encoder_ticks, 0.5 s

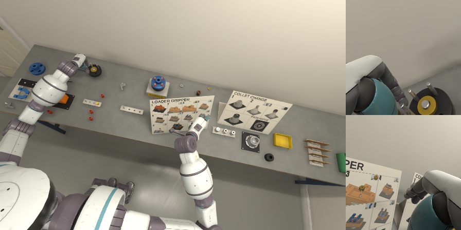R joints 4 65 19 134 24 -81 60, 568 -517 246, 30 -17 -94, 81 -48 35, 119, tips 21 -14 152, 30 130 154, 6 130 155. L joints 56 36 -30 91 16 -72 40, 865 344 108, 19 9 -98, -95 -25 -21, 0, tips 21 -45 153, 24 -70 155, 9 -55 79. Torso joints 520. Base. Camera 231 -329 1169, 37 -3 -93, 20 -97 11
2093,2784,2262,3571,2325,1130,2726,119,21,-14,152,30,130,154,6,130,155,2683,2458,1707,3086,2226,1228,2503,0,21,-45,153,24,-70,155,9,-55,79,520,0,0,2048

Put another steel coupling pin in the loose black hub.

2093,2784,2262,3571,2325,1130,2726,119,21,-13,152,30,130,154,6,130,155,2680,2455,1707,3083,2221,1232,2506,0,23,-54,150,25,-62,152,9,-55,80,520,0,0,2048
